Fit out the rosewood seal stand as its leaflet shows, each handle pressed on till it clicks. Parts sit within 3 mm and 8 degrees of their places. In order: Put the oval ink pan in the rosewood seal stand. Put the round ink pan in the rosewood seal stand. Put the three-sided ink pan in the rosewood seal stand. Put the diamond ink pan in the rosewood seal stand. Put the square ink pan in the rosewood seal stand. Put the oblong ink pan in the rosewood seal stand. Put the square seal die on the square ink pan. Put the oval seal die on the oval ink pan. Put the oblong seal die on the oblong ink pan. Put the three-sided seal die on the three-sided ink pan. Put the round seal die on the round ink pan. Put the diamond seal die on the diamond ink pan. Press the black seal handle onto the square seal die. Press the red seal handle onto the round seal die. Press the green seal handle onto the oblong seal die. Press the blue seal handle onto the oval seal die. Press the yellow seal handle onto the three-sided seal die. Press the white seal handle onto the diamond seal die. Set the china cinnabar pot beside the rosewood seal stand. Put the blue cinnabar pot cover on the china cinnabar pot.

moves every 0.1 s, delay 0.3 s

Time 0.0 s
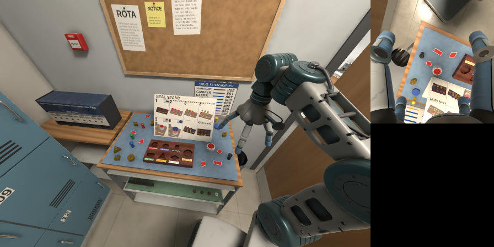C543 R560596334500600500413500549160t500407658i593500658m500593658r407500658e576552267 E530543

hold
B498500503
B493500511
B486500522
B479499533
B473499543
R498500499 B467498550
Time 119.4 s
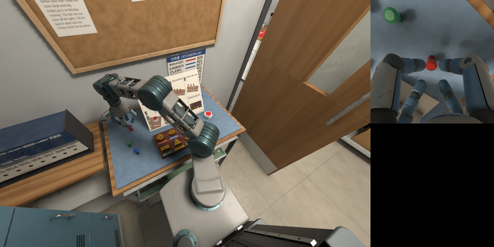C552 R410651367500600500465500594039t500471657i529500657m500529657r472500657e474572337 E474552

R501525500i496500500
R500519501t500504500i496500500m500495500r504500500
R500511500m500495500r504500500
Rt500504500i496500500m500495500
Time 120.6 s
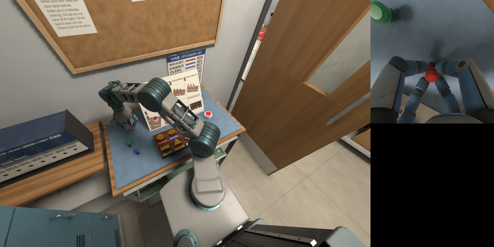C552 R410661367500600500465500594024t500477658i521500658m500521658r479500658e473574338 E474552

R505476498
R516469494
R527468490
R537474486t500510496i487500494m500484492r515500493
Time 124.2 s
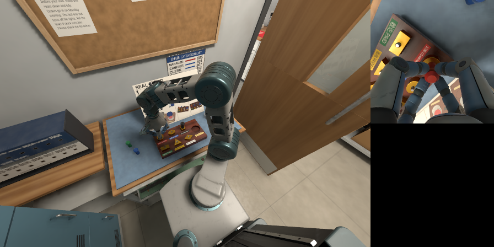C552 R462650347500600502465498594019t500479656i520500656m500518657r481500656e521552321 E474552

hold
Rt500510496i486500493m500484492r515500493
R500501500t500503499i495500498m500494498r505500498
Rt500499500i501500500m500501500r499500500
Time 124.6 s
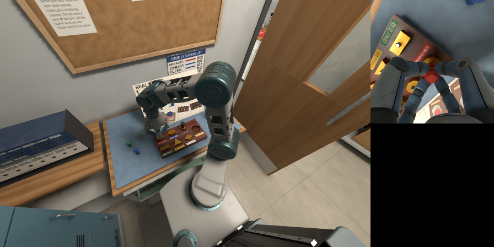C552 R462650347500600502465499594020t500479657i520500656m500518657r481500656e521552321 E474552

Rt500497500i503500500m500503500r497500500
R500499500t500495500i505500500m500505500r495500500
R500489500t500493500i507500500m500509500r493500500
R498479500t500495500
R490475498i504500501
R480478496m500502500
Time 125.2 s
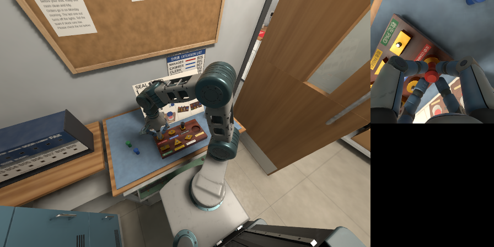C552 R462650347500600501465499594026t500476657i523500657m500521657r478500657e521552321 E474552

R466487494
R456496492
R451500490499500500500
R450500489e459513506
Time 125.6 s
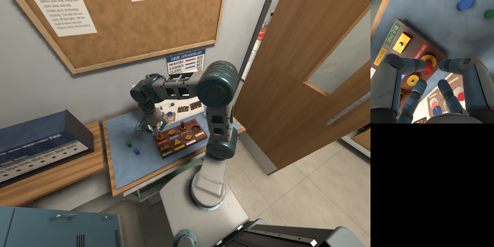C552 R458641346500600502465499594038t500471657i528500657m500529658r472500657e521551320 E474552

R450500489
R451503490
R454511491500500501500
R461519492
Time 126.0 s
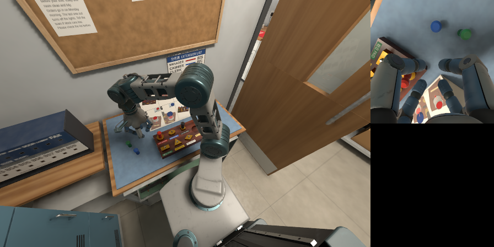C552 R438639342501600500465500594038t500471657i529500658m500529658r472500657e505555323 E474552

R475524495
R488525497500500501500
R497516499
hold
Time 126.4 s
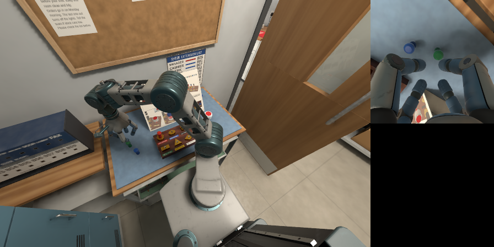C552 R419644338501600500465500594038t500471657i529500658m500529658r472500657e487561324 E474552

hold
hold
R501512500t500504501i495500500m500495500r504500501
R501524500
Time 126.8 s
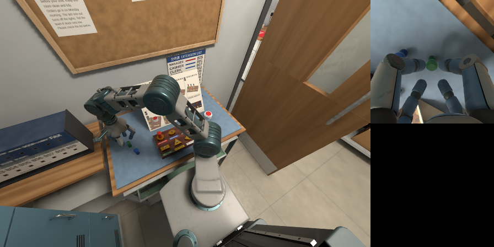C552 R415651337500600500465500594038t500471657i529500658m500529658r472500657e483563324 E474552

R500525500t500504500i495500500m500495500r504500500
R500519500t500506500i495500500m500495500r506500500
R500510500t500506500i495500500m500495500r506500500
Rt500505500i495500500m500495500
